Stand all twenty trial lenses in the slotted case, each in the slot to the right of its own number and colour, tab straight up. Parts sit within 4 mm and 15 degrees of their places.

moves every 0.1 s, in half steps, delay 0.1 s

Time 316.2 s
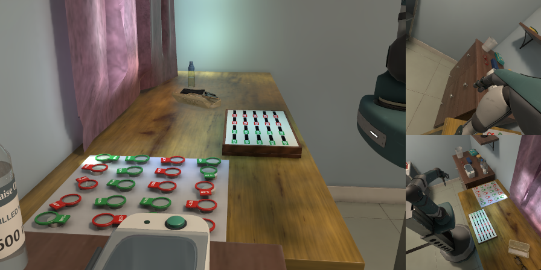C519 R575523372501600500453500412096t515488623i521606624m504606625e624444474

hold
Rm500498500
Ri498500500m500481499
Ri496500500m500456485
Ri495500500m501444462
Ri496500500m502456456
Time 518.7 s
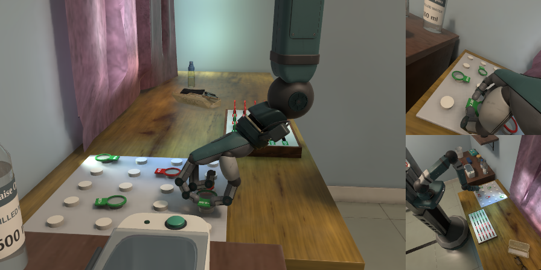C519 R501582392485595471403492523009t518530607i518563608m507545563e546448405

R500510500
R500518500
R500518500
R500512500
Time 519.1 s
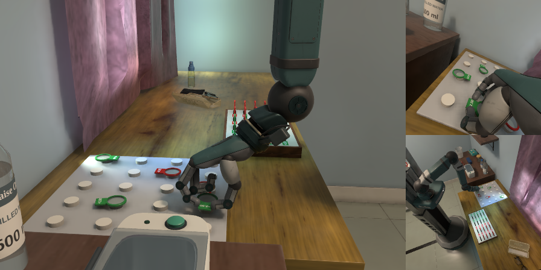C519 R501584392485595471403492523009t518530607i518563608m507545563e546450405

R500506500
R500504500t499501499i500496498
R500502500t500501500i500499500
Rt500499500i500501500
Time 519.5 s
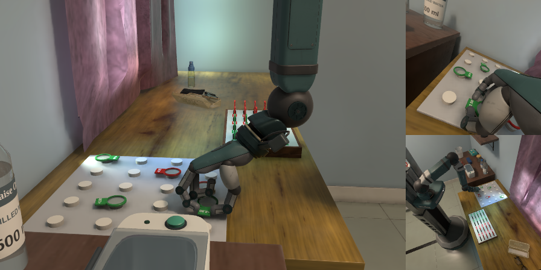C519 R501586392485595471403492523009t518530607i518563608m507545563e545452405

Rt500496501i500504500
Rt500494500i500506500
Rt499492501i499509500m500499505
Rt499495500m500498507
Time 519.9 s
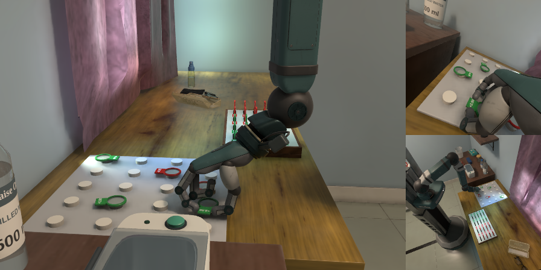C519 R501586392485595471403492523014t518527607i518566608m507545563e545452405

Rt499497499m500498508
Rm500500506
Rt500500499i500500499m500501504
hold
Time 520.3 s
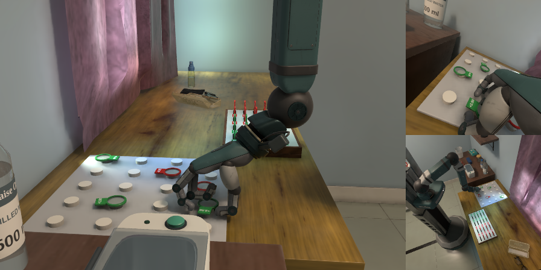C519 R501586392485595471403492523021t517521606i517572608m507543571e545452405

hold
Rm500500501
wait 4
R500494500
R500488500
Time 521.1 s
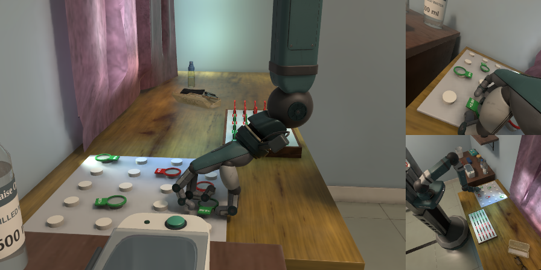C519 R501586392485595471403492523022t517522606i517572607m507544574e545452405

R500480500
R500472500
R500454500
R500442500
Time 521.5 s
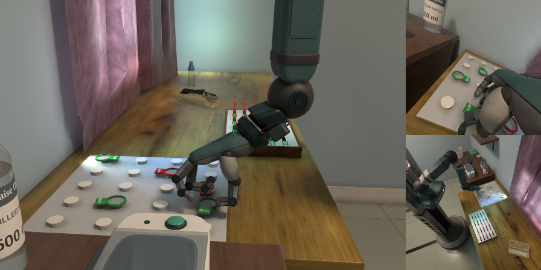C519 R501580392485595471403492523022t517522606i517572607m507544574e547448405

R500458500
hold
R500500500
hold
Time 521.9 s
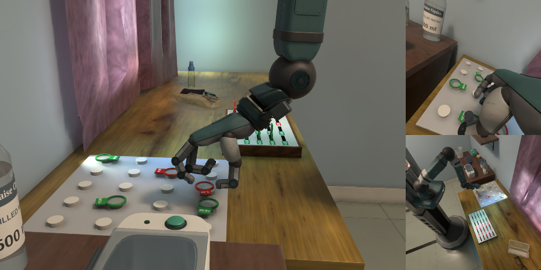C519 R501573392485595471403492523022t517522606i517572607m507544574e550440406

Ri500500501
Rt500499504i499503506
Rt501490514i498514515
Rt501478517i498526516
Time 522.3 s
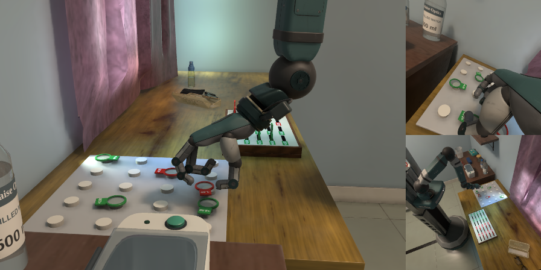C519 R501573392485595471403492523023t517521608i516574611m507544574e550440405

Rt500470513i499529510
Rt500475505
Rt498487500i501508499
Rt498495499
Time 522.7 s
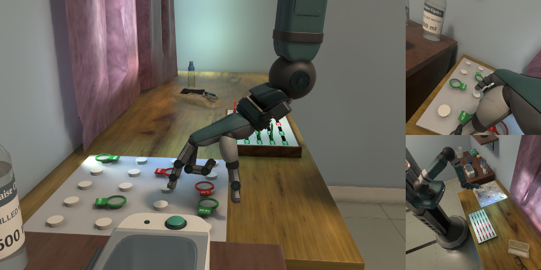C519 R501573392485595471403492523069t517490624i515604624m507544574e550440405

hold
hold
hold
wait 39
R501504503516484489500t500516501i500482502
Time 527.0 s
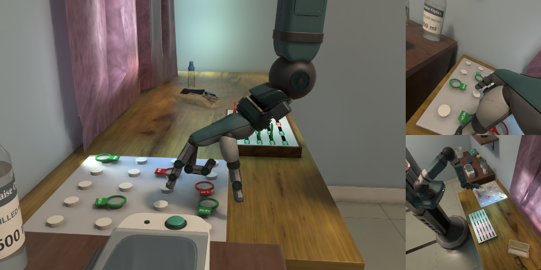C519 R501573392485595471403492523072t516488623i515605624m507544574e550440405

R502510505528472482500
R503524503521478487500t500514501i500484501
R501536503507492494500t500511500i500489500
R499536502t500513500i500489500
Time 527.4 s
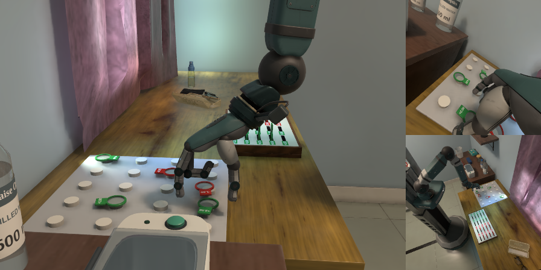C519 R502576393497598483400498509048t516503624i515588626m507544574e550440405

R502526501504496500500t500513500i500488500
R504512500522470501500t500511500i500488500
R509502500541444501500t500509500i500495500
R512500499551430508500t500507500i500495500
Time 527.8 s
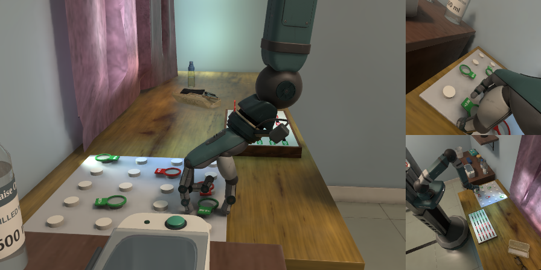C519 R502582393499600490400499499028t516516625i515575626m507544574e548444405

R511500496554424517500t500501499i500495499
R509502495550428525500t500502500i500497500
R506502496546438529500t500502499i500497499
R507504499540448533500t500507499i500495499m500500498
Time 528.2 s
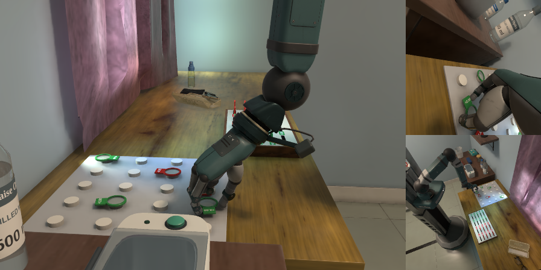C519 R504582394483595526415499447020t515521624i516569625m507544574e548444402

R509506500535456535500t500501500i500499500m499500500
R513504499527468532500t500503500i500496500m500500499
R516504503519480526500t500499500i500501500m500500501
R521504507511490516500t500499500i500503500m500500501
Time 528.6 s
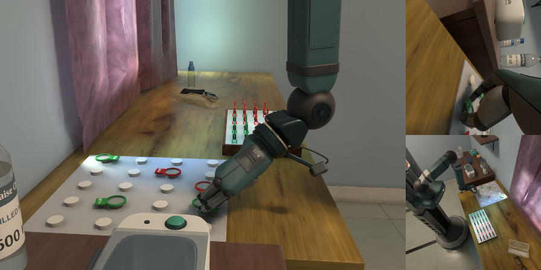C519 R504582394450578539438499422016t515525624i516567625m506544573e546451399

R522502510
R512500503
R499500497
R495500496
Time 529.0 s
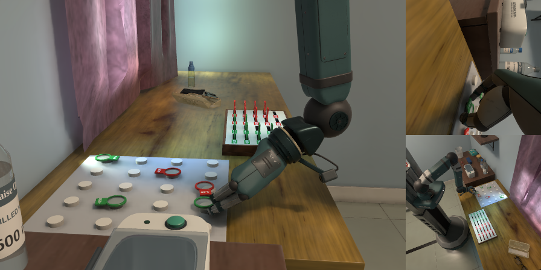C519 R508583396443572540441499419017t515524624i516569625m506544574e545454398

hold
hold
R498502499
R498502499497502501500t500504500i500497500
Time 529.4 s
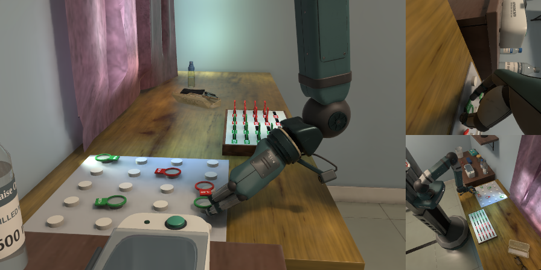C519 R507583395443572539442498419018t515524624i516570625m506544574e545454398

R498502499
R500500500499500502500
Rt499503500i499497500
Ri499497500
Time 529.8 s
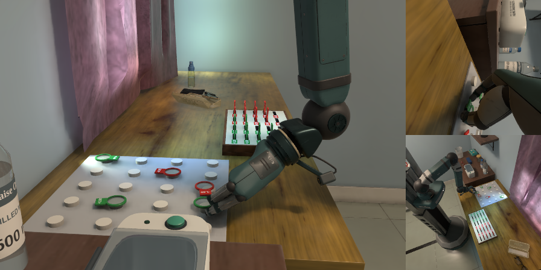C519 R507583395443572539441497419013t516528624i516567625m506544574e545455398

Rt500502500i500497500
Rt500503500i500496500
Ri500496500
Rt501500500i500499500
